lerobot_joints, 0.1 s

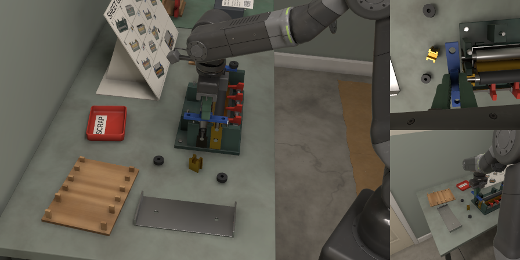R joints -15 31 84 0 65 -15, 546 61 143, 0 0 -100, 50 -86 0, 11. Torso joints 438. Base. Camera 2 912 901, 44 -64 -63, -80 -59 5
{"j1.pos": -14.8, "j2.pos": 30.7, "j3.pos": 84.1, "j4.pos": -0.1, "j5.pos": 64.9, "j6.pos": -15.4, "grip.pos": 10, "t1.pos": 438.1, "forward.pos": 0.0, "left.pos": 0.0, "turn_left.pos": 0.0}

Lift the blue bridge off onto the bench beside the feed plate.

{"j1.pos": -20.6, "j2.pos": 33.4, "j3.pos": 85.5, "j4.pos": 0.1, "j5.pos": 60.7, "j6.pos": -9.7, "grip.pos": 0, "t1.pos": 438.1, "forward.pos": 0.0, "left.pos": 0.1, "turn_left.pos": 0.0}
